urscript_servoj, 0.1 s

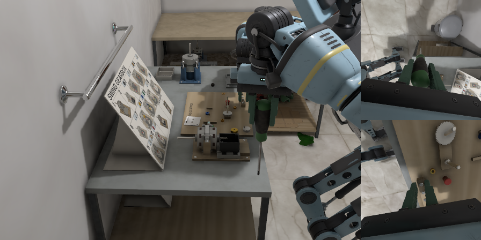R joints 130 61 -98 135 -91 85 -12, 386 -245 48, 0 0 -100, 100 -8 0, 17. L joints 159 62 -90 104 115 -115 123, 437 347 301, -1 1 -100, 96 -26 -1, 33. Torso joints 292. Base. Camera 596 1053 721, 3 -86 -51, -100 -2 -3
servoj([2.2661, 1.0694, -1.7189, 2.3481, -1.5829, 1.4905, -0.2181]) # right
rq_move(215) # right
servoj([2.7699, 1.0758, -1.5757, 1.8150, 2.0067, -2.0093, 2.1392]) # left
rq_move(179) # left
set_torso([0.292])
set_base([0.000, 0.000, 0.0000])

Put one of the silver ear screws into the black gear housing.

servoj([2.2513, 1.0693, -1.7253, 2.3475, -1.6015, 1.4810, -0.2174]) # right
rq_move(255) # left
